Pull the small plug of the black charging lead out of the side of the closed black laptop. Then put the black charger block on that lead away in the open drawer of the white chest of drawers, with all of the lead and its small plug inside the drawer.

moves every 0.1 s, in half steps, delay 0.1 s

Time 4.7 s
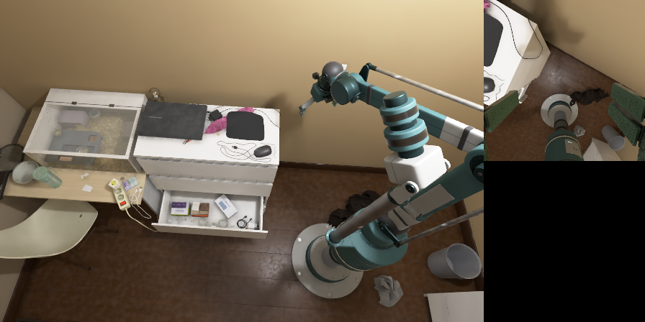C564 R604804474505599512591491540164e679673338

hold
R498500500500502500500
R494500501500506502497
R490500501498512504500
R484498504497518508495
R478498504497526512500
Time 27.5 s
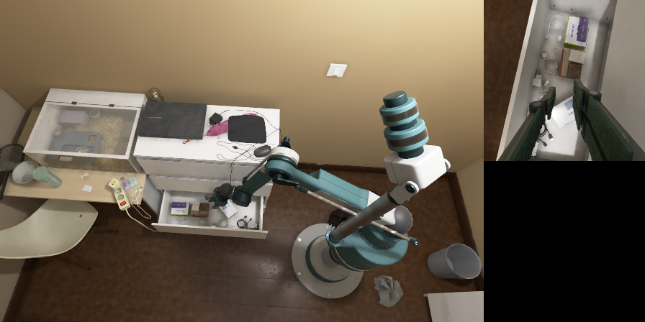C564 R464970398469595503488493599035e549767377

R497452488501500508500
R494430485501498510510
R492412483501500514500
R488400485500502518510
R487392489498502522500
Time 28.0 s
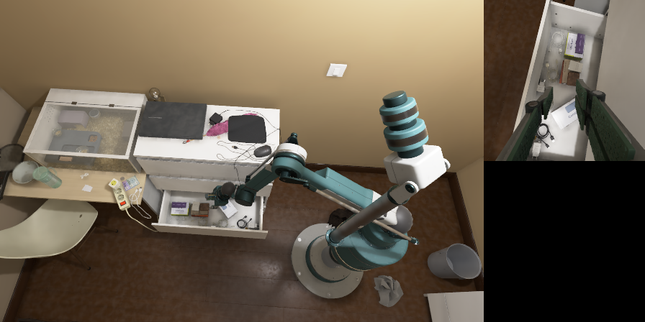C564 R462952395461592504489491599048e554754374

R485394495497504524500
R484394498495506527500
R482392500495506527504
R482392502495504529500
R484392502495504529500
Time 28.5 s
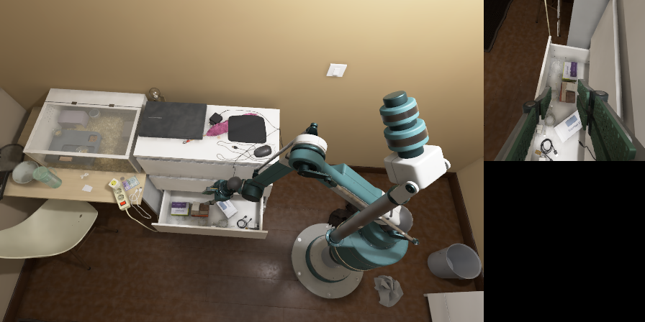C564 R458922394443582503495493600052e567733371

R486392501495504525500
R486392501496500523503
R486394503496496521500
R490392503496492519500
R492392505495488515500
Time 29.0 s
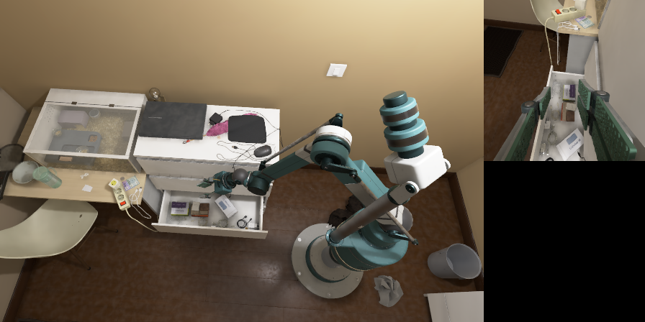C564 R454892394430571499496497600055e582715369

R494392505497486510503
R494392505497480508500
R497392506498476504500
R499394514498474502500
R504394516498472500500
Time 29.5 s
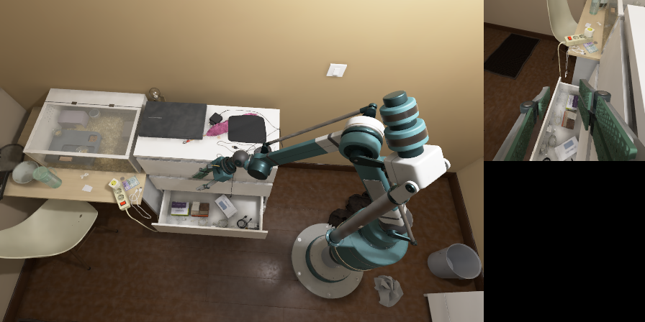C564 R453862396429569486479498598058e602699367

R507400531502472496500
R509406545503470494504
R515416563505472491500
R520428576507472487507
R523444586508474485500
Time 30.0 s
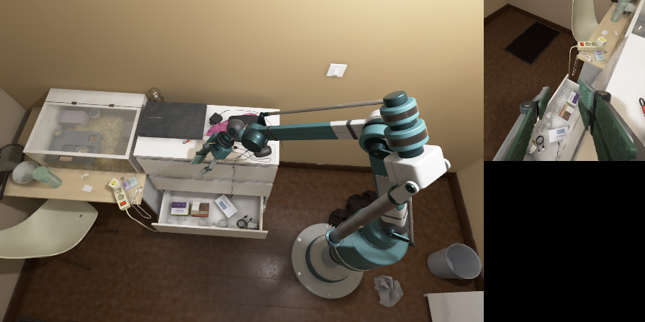C564 R457836408442577471453498589058e616691369

R524458596510478485509
R528468600512480483500
R527474604514482480500
R527480606516482480500
R527486606518482480504
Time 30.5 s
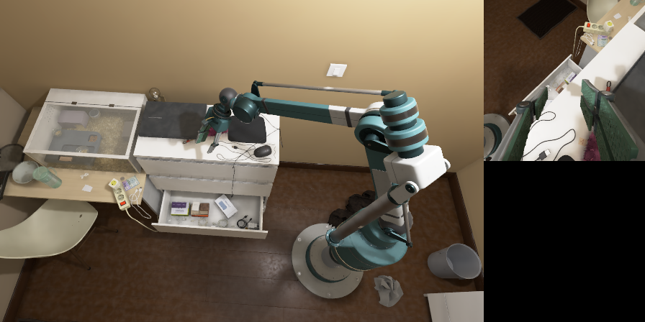C564 R464825435463588470436499577067e615694377

R523496608518484480500
R519504609520486480500
R515518609520488480500
R513526607522490482503
R511534607524492481500
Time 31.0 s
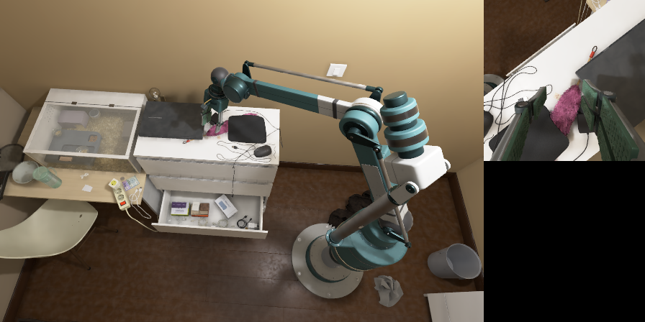C564 R470826464484597481425501566074e607703388

R509536602524494481500
R506538592522494484500
R506532578519494486500
R504522554515496490500
R502516534512498495500
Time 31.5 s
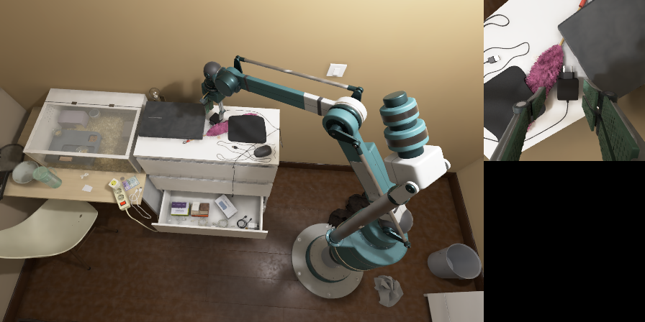C564 R472835488498600496421501562074e598715398

R501506514
hold
R500500502
hold
R500504500
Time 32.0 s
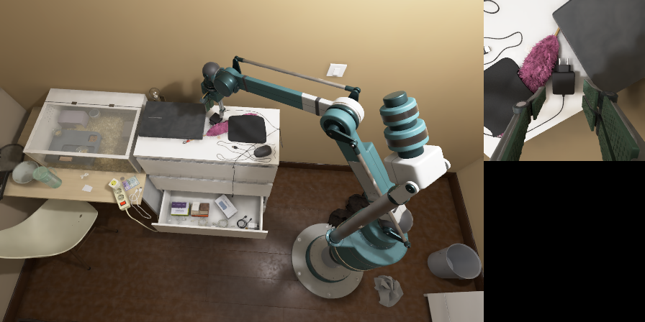C564 R472836492500600500421500561074e596717399

R500510498
R498520500500498500493
R498532500
R500540500500498498500
R500538500
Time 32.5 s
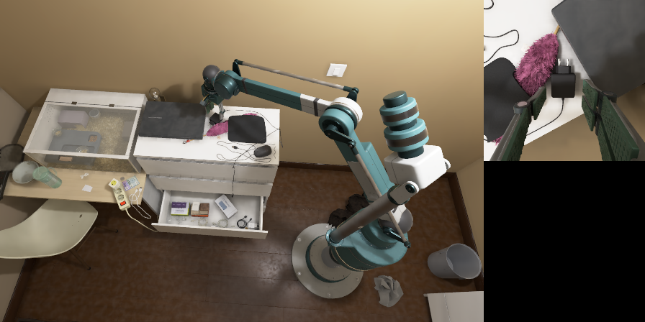C564 R472841491500600500420500560067e595718399

R498532500
R500528500
R500528500
R500524500
R500522498
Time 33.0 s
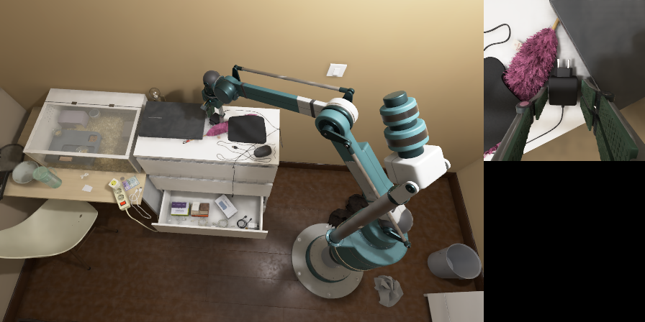C564 R472850492501600500420501560067e593721401

hold
hold
R500502498500500502460
R500502498500500502460
R500500500500500500460
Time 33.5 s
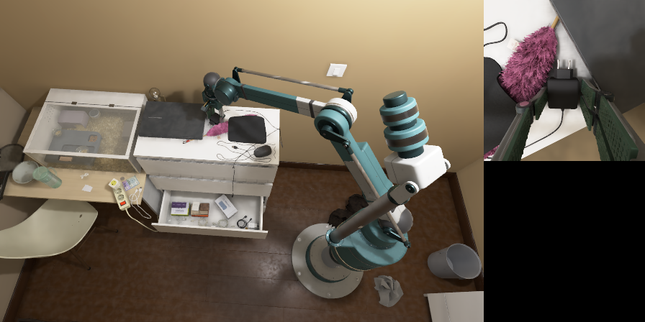C564 R472852491500600500420500560066e592721401

hold
hold
R500500498500500500460
R500500500500500500490
R500500500500500500490
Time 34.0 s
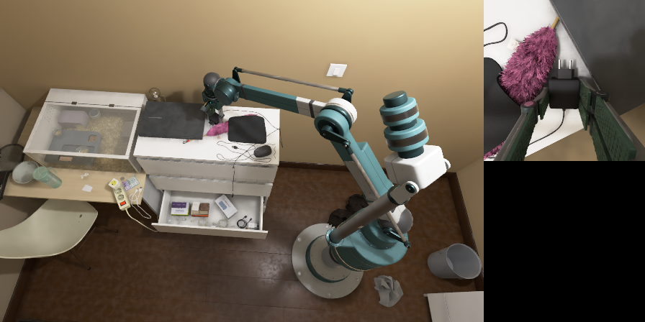C564 R472852491500600500420500560055e592721401

R500500500500500500490
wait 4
R500488500
R500474500
R500450500
R500428500
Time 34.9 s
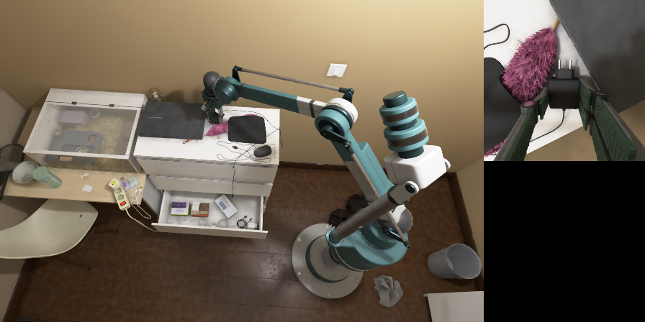C564 R472849491500600500420500560055e593721401

R502412498498500502500
R500406496496502504500
R499402494495504509500
R501398490491506511500
R503394486486510518500
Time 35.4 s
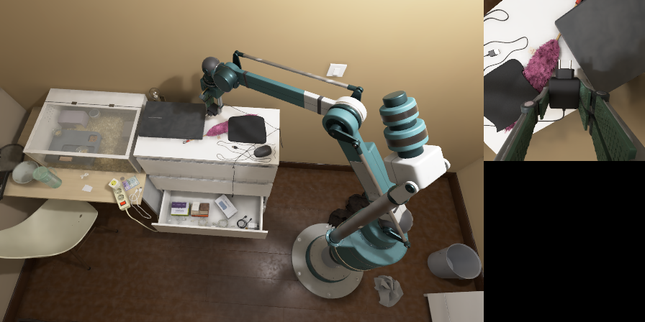C564 R472826490498600497421500561055e599714398

R500394482482510520500
R502392478482510522500
R500396480482512522500
R502394480480512522500
R500394480478512522500
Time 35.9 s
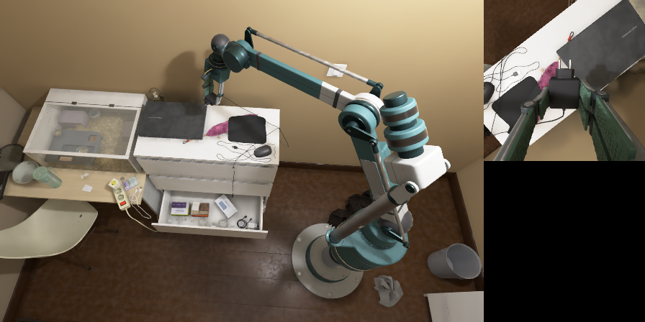C564 R472796485481597484427497569055e610704394

R500392480480512522500
R502394480480512522500
R501394476480510522500
R501394474482510522500
R501396472482510520500
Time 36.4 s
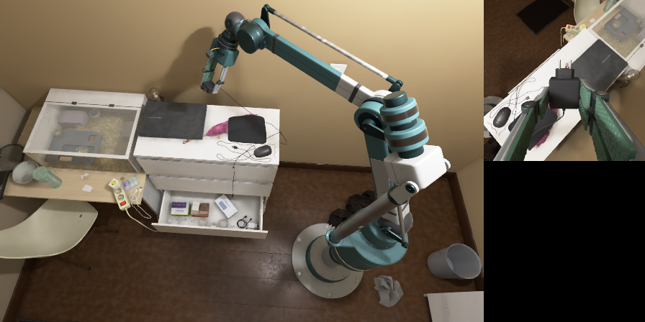C564 R472766479461588471436497577055e620697391

R503396468484510520500
R502396466484508520500
R502396464486508518500
R502398464486506516500
R504398457488506515500
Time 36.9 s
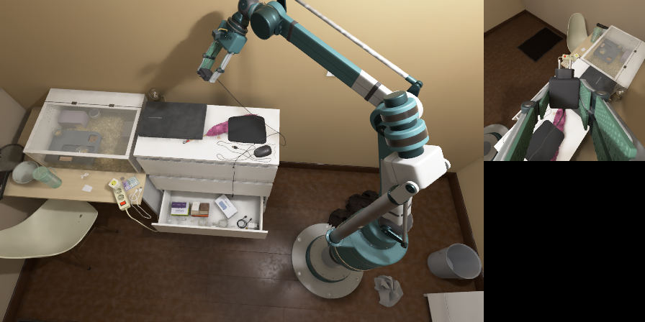C564 R473737471446576465443498582055e630690385

R506402457488506515500
R505402451490504515500
R505402451489504513500
R505404447491504511500
R505406447491502511500
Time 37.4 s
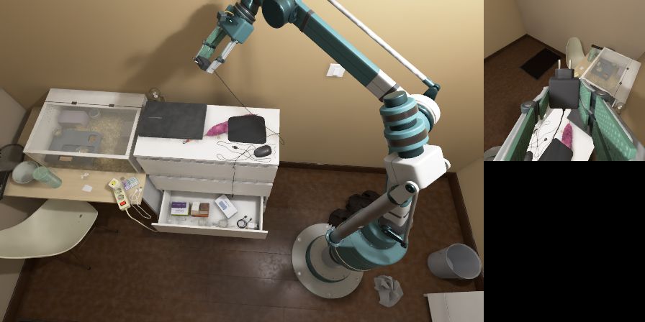C564 R474709458436566461447500585055e637685377

R506408443493502511500
R506408443493502511500
R506408439
R506410439495500509500
R506410439495500509500
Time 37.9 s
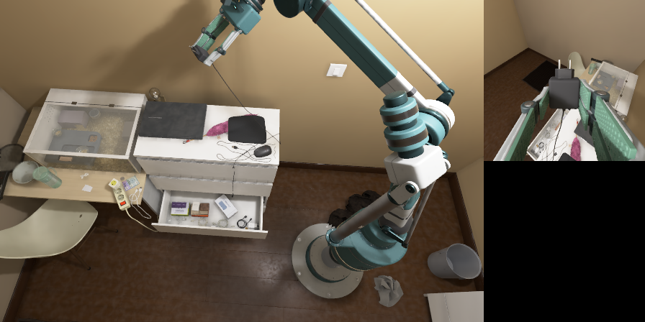C564 R476684443431561460449500586055e643681370

R508410439495500509500
R506410439495500509500
R506410441493500511500
R506410439
R505410437495500509500
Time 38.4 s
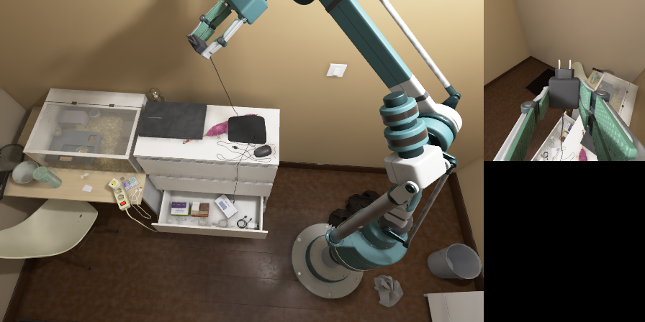C564 R478659426428556458450500586055e645680364

R506410439495502509500
R508410441493500511500
R506412441493500511500
R505420447495500509500
R505432455495500509500
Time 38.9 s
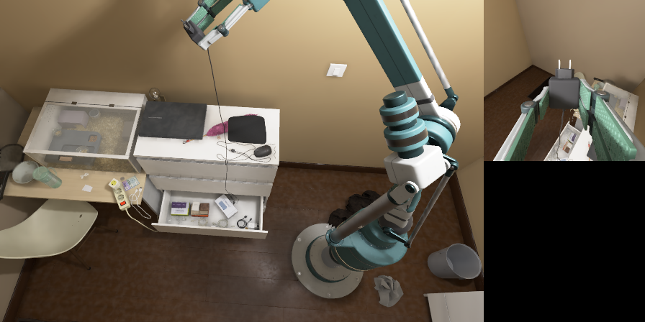C564 R480634409425551458451500587055e643680363

R501454468
R500472482
R497488494
R500496498
R502498500498500502500
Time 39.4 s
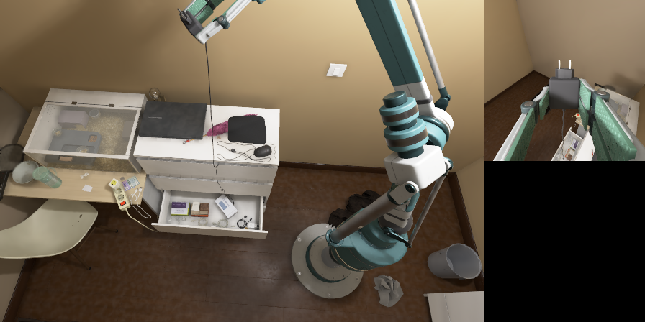C564 R481622402424548457451500587055e640681364

hold
hold
hold
R500500500
hold
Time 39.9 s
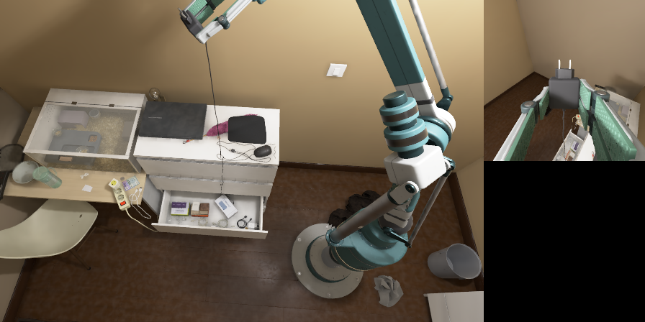C564 R481622402423547457451500587055e641681363

hold
hold
hold
hold
hold
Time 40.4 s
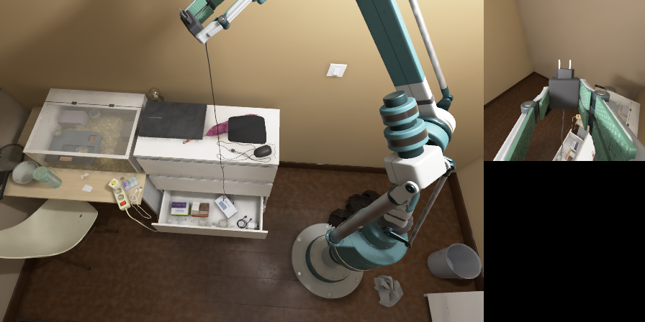C564 R481622402423547457451500587055e641680363

hold
hold
hold
hold
hold
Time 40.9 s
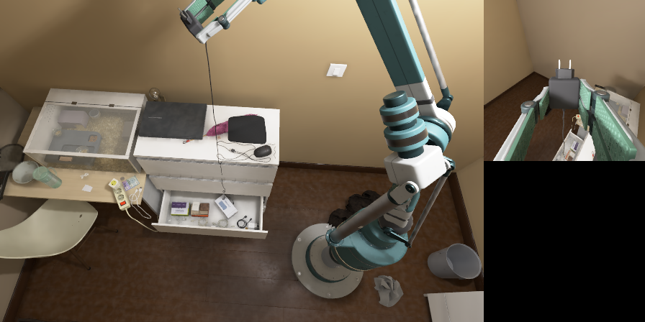C564 R481622402423547457451500587055e641680363

hold
hold
hold
hold
hold
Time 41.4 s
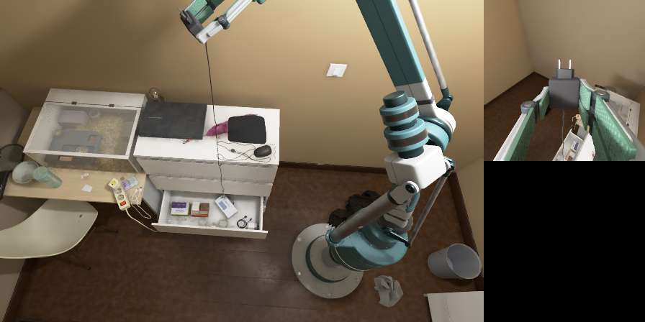C564 R481622402423547457451500587055e641680363

hold
hold
hold
hold
hold
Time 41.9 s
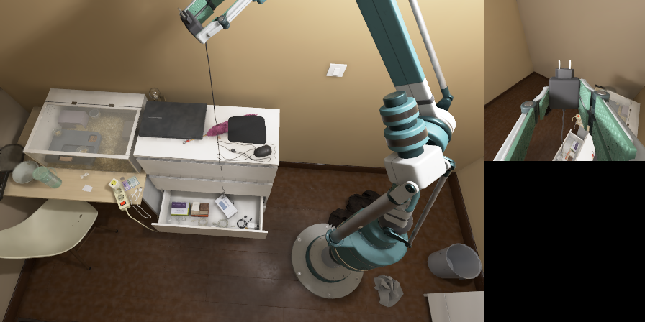C564 R481622402423547457451500587055e641680363

hold
hold
hold
hold
hold
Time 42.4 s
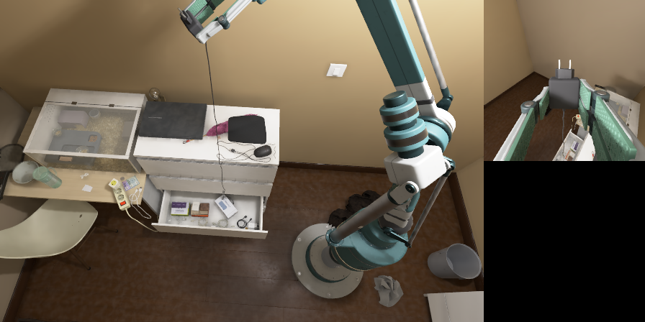C564 R481622402423547457451500587055e641680363

hold
hold
hold
hold
hold
R490508501500498500500
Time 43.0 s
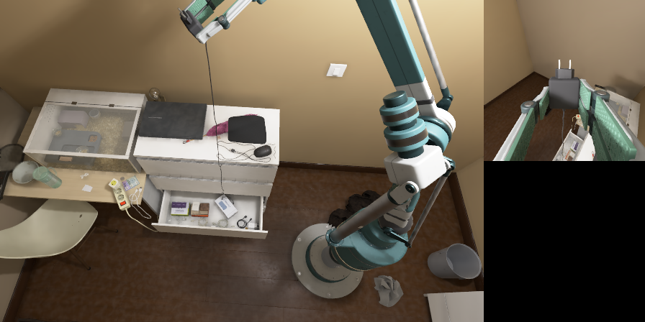C564 R481622402423547457451500587055e641680363

R476518502500496500500
R454534503500494500500
R438546502500492498500
R422558504502490498500
R412568507502488498500
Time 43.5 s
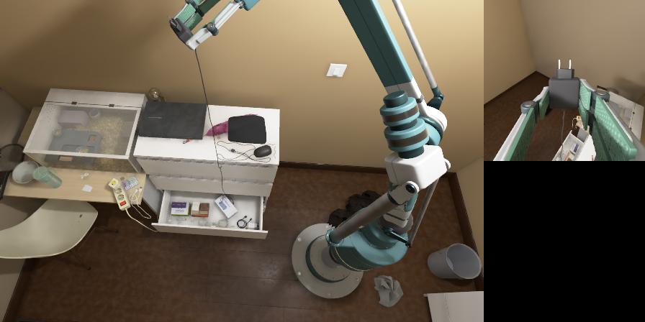C564 R472629402425547453447500585055e635683366

R410570507500488498500
R410570505502488498500
R414572505502488500500
R420578504502490500500
R428586503502492498500
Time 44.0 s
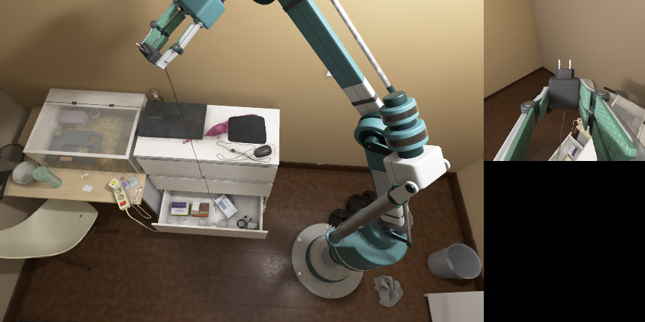C564 R447649403432549445437500578055e613695376

R434592501502494498500
R446598500502496498500
R458602500504496498500
R466606498506498495500
R472608497
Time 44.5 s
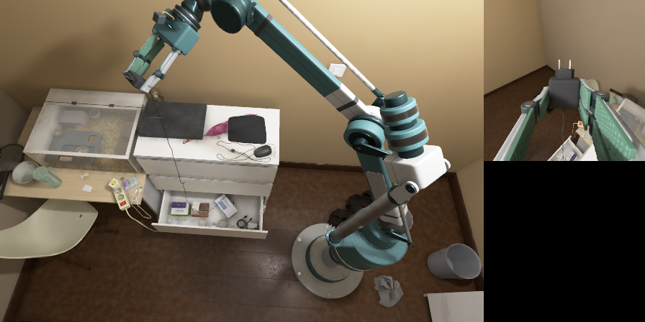C564 R430676404436548440432500573055e608698376

R477608494506500495500
R477610496507500493500
R479608496
R479610496
R484610498504502496500
